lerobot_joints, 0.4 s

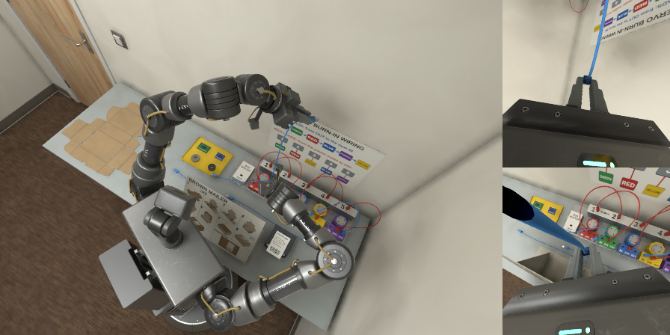R joints 119 19 -95 118 -56 1 139, 486 17 367, 31 48 -82, 84 -54 0, 14. L joints 159 2 -102 53 -70 34 -49, 532 -12 805, 71 -41 -57, 50 87 1, 14. Torso joints 756. Base. Camera 77 -288 1404, 33 35 -88, 80 -60 6
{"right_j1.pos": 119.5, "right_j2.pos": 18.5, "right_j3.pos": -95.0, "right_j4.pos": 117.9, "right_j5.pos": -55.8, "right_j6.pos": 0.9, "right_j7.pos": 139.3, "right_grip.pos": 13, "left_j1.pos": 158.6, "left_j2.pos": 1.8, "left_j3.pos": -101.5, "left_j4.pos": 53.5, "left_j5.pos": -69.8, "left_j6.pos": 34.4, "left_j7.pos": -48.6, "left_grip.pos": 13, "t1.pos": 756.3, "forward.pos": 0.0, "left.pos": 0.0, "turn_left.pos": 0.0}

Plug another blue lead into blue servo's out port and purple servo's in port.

{"right_j1.pos": 119.4, "right_j2.pos": 18.9, "right_j3.pos": -95.0, "right_j4.pos": 118.3, "right_j5.pos": -55.7, "right_j6.pos": 0.8, "right_j7.pos": 139.2, "right_grip.pos": 0, "left_j1.pos": 158.7, "left_j2.pos": 1.3, "left_j3.pos": -101.7, "left_j4.pos": 52.9, "left_j5.pos": -69.8, "left_j6.pos": 34.6, "left_j7.pos": -48.7, "left_grip.pos": 0, "t1.pos": 756.3, "forward.pos": 0.0, "left.pos": 0.0, "turn_left.pos": -0.4}
